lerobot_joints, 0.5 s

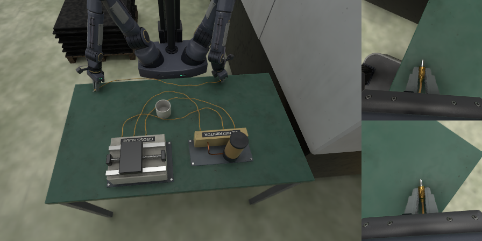R joints 8 9 -45 130 -29 9 25, 275 -480 865, 22 -26 -94, -77 -64 0, 12. L joints -29 20 -35 138 -48 40 146, 268 297 865, -11 33 -94, 95 32 0, 12. Torso joints 487. Base. Camera 1097 -37 1785, -51 5 -86, 9 100 0
{"right_j1.pos": 8.3, "right_j2.pos": 9.1, "right_j3.pos": -44.6, "right_j4.pos": 129.6, "right_j5.pos": -29.2, "right_j6.pos": 9.2, "right_j7.pos": 24.7, "right_grip.pos": 11, "left_j1.pos": -28.7, "left_j2.pos": 20.1, "left_j3.pos": -34.6, "left_j4.pos": 137.7, "left_j5.pos": -47.7, "left_j6.pos": 40.1, "left_j7.pos": 146.2, "left_grip.pos": 11, "t1.pos": 487.5, "forward.pos": 0.0, "left.pos": 0.0, "turn_left.pos": 0.0}

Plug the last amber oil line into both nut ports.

{"right_j1.pos": -5.7, "right_j2.pos": 3.9, "right_j3.pos": -49.4, "right_j4.pos": 129.6, "right_j5.pos": -40.2, "right_j6.pos": 17.7, "right_j7.pos": 36.9, "right_grip.pos": 0, "left_j1.pos": -31.0, "left_j2.pos": 16.1, "left_j3.pos": -31.8, "left_j4.pos": 134.4, "left_j5.pos": -46.0, "left_j6.pos": 46.8, "left_j7.pos": 138.4, "left_grip.pos": 0, "t1.pos": 487.5, "forward.pos": 0.0, "left.pos": 0.0, "turn_left.pos": 0.0}
